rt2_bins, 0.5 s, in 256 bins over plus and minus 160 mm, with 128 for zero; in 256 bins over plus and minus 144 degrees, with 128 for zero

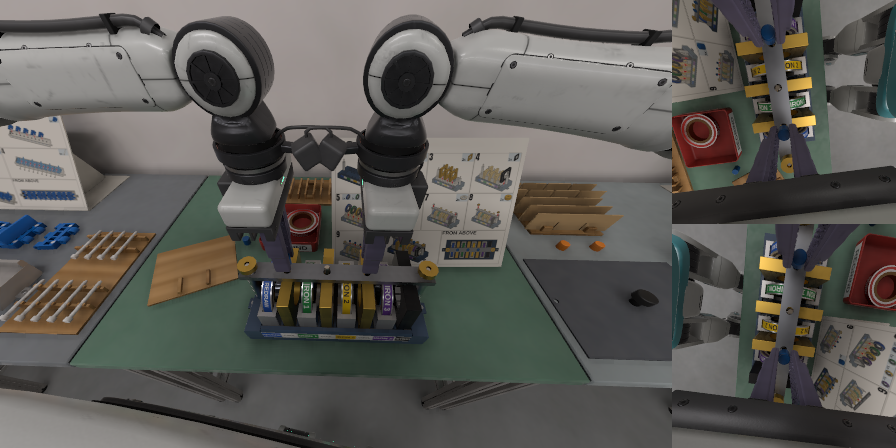R 367 -4 178, 0 0 -100, 99 14 0, 18. L 347 135 177, 0 -1 -100, -99 -15 0, 17. Base. Head 10 46. Camera 149 14 478, 69 12 -72, 17 -99 0

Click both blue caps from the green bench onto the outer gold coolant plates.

0 128 128 120 128 128 128 255 127 129 120 128 128 128 255 128 128 128 128 128
